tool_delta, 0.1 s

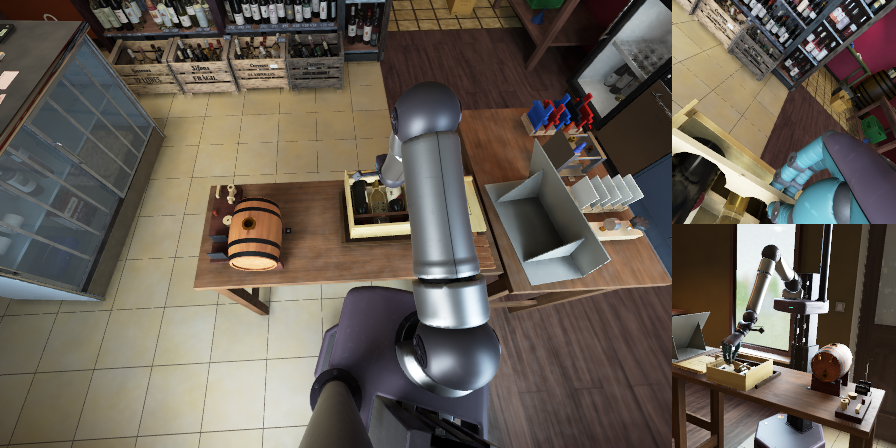R 167 829 596, 12 99 11, -4 -10 99, 2, tips 15 38 125, 24 55 126, 6 56 125, -10 42 56, -22 42 51. Base. Camera 940, 0 90 43, 100 0 0

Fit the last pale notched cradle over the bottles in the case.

R500499508501507501498t502511497i499494498m500496498r500500500l501499501
